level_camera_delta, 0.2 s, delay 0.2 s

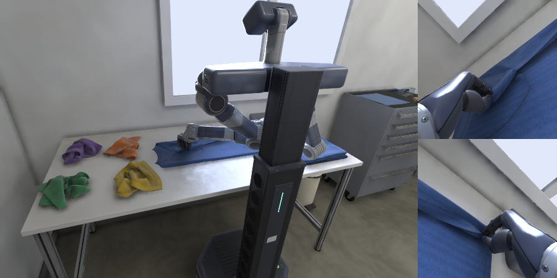R 312 665 1400, -10 95 28, -32 -30 90, 0, tips 17 43 123, 21 57 127, 7 55 126, -13 48 121, -28 50 109. L -97 651 1149, -7 97 22, 33 23 -92, 0, tips 15 -50 121, 22 -57 126, 4 -54 125, -12 -48 122, -28 -50 109. Base. Camera 1491, 2 46 89, 100 -4 0

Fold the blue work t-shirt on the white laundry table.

R501505497501500500500t505537477i498473487m498487494r500500500l500500500 L502511496501500501500t506470481i498527487m501511494r500499500l500500500 B500500500
